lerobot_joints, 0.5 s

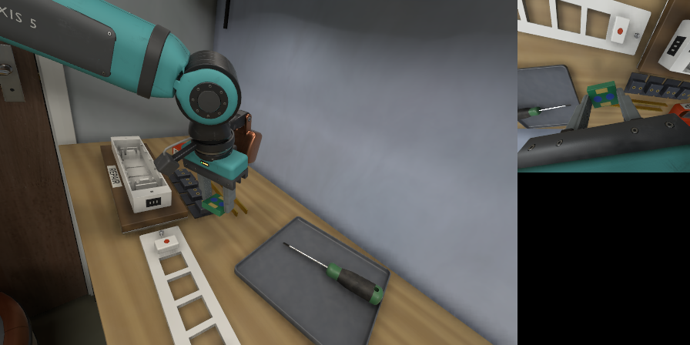R joints 9 2 103 11 65 -49, 711 -65 114, 20 14 -97, -59 81 -1, 45. Camera 584 -435 389, 43 78 -45, 90 -39 19
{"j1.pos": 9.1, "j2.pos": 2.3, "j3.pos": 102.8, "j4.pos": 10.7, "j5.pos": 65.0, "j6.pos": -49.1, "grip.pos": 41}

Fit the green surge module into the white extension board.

{"j1.pos": -4.1, "j2.pos": -5.5, "j3.pos": 111.0, "j4.pos": 5.6, "j5.pos": 61.5, "j6.pos": -22.9, "grip.pos": 32}
